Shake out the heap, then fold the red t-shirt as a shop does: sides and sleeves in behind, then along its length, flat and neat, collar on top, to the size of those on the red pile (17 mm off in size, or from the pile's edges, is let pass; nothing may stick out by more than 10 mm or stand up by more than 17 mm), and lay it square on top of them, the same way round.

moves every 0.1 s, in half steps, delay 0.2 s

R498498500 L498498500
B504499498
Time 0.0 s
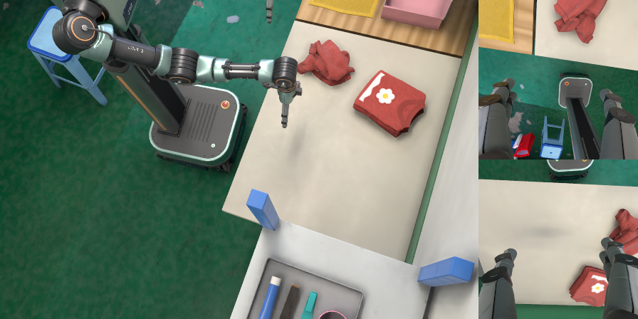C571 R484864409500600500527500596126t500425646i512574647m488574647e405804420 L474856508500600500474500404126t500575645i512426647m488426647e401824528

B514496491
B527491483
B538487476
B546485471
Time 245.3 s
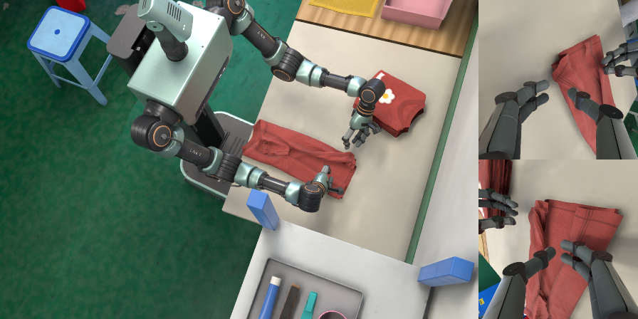C571 R514910357528580553485558420007t500488646i512511646m488511646e426874359 L538909386475584452426451454028t500523646i512478647m488478647e482869450

R489502502508518513500 L506500487511474518500m500499500
R491504503508516511500t500503499i500498499m500497499 L504498488510476514500
R491504503507514509500t500501500i500499500m500499500 L502500490508478511500
R494502501503508507500t500504499i500497499m500497499 L501502494505486507500
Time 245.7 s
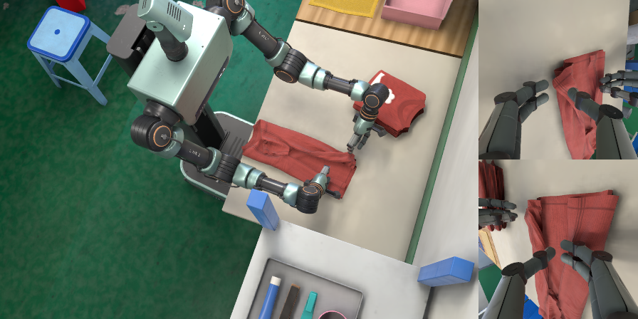C571 R512911357528579554469561427007t500487645i512511646m488511646e424875359 L540910383473585454444447436029t500523646i512477647m488478647e485866447

R496502501t500507497i500494498m500494498 L498504498
R498504500t500498501i500501501m500501501 L498506500
R498508502502502500500t500497502i500502501m500502501 L496510499500500500500
R498510500 L496512499500498502500
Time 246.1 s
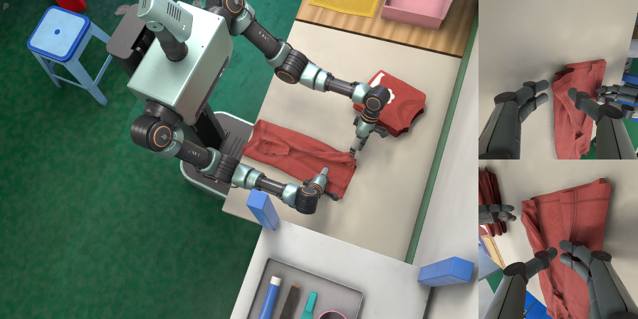C571 R511912358527579555461561431000t500491644i512509645m488508646e424875359 L540911381473585455454447429029t500523646i512477647m488477647e486864446

R498512502 L496514497
R498512502 L498514500502498500500
R498510502500502500500t500501500 L498512500502498500500
R498506500 L498508500
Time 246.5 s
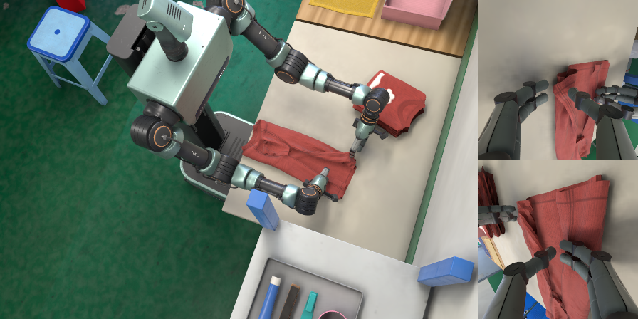C571 R511915358527578556460562432005t500488646i512510646m488510646e423876359 L540914381473585454455447428029t500523646i512477647m488477647e486864446

R498504500 L498504500
hold
hold
L498498500
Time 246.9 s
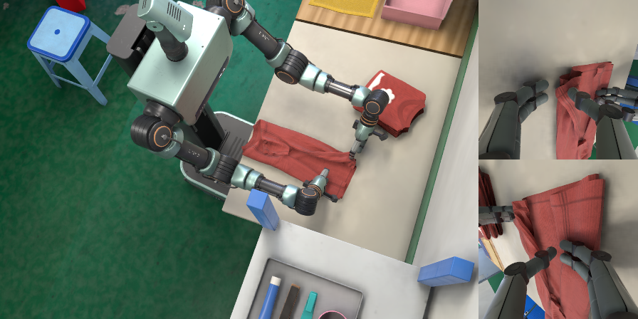C571 R511917358528578555460562433004t500489646i512510646m488510646e423876359 L540916380473585455456447427029t500523646i512477647m488477647e486864445

hold
Lt500499500i500501500m500501500
L496498501m500502500
L494498501t500497500i500503500m500503500
R498498502 L492500501t500495498i500503499m500503499
L490500500t500497500i500503500m500503500
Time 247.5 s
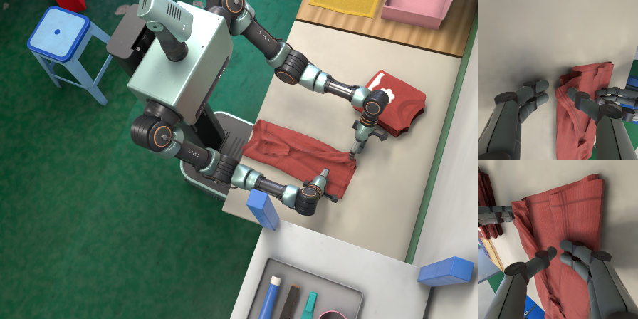C571 R511917358528578555460562433004t500489646i512510646m488510646e423876359 L540917380473585455456447427028t500523646i512478647m488478647e486864445

L488500500t500496499i500503499m500503499
L488500500t500492497i500507498m500507498
L490500500t500499500i500501500m500501500
L492498499t500494498i500504499m500505499
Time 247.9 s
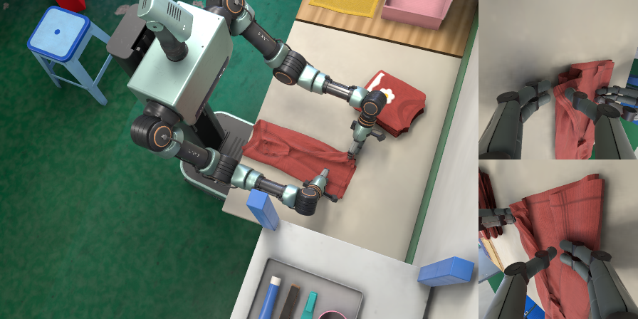C571 R511917358528578555460562433004t500489646i512510646m488510646e423876359 L538917380473585455456447427019t500518645i512482646m488481646e484865445

L494498499t500501502i500500501m500500501
L494498499t500497499i500503499m500503499
L494498497t500489496i500510497m500510497
L494498497t500479489i500517493m500517493
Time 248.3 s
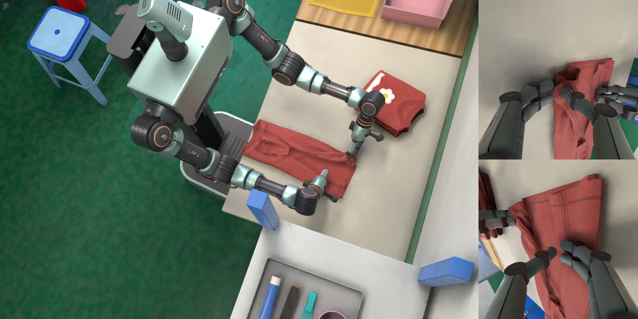C571 R511917358528578555460562433004t500489646i512510646m488510646e423876359 L537917380473585455456447427012t500514644i512485646m488485646e483866445

L494498499t500481490i500516494m500515494
L494496499t500484492i500513495m500514495
hold
Lm500514494
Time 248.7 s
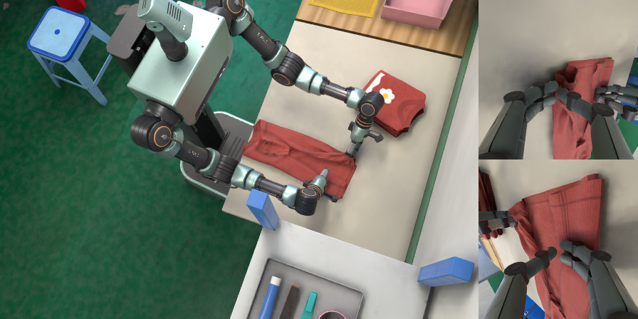C571 R511917358528578555460562433004t500489646i512510646m488510646e423876359 L536917379473585455456447427000t500507641i512492643m488490644e482867445

L498496500t500485492i500512495m500514494
hold
Lm500515494
hold
Li500513494m500515493
Lt500484492m500515493
Lt500484491
hold
Lt500484491
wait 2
L498494502
L498490500
L498486498
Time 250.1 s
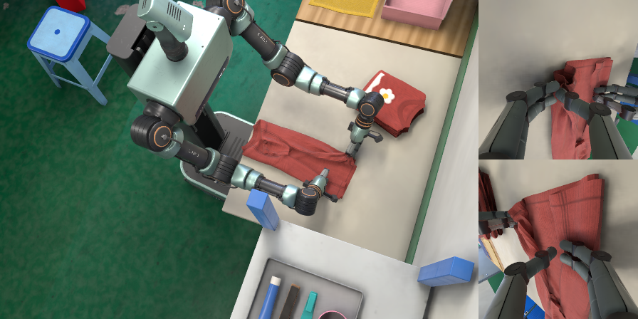C571 R511917358528578555460562433004t500489646i512510646m488510646e423876359 L536917379473585455456447427000t500505642i512494644m488492645e482867445

L497480495
L495478491
L496482489
L494486485502500498500
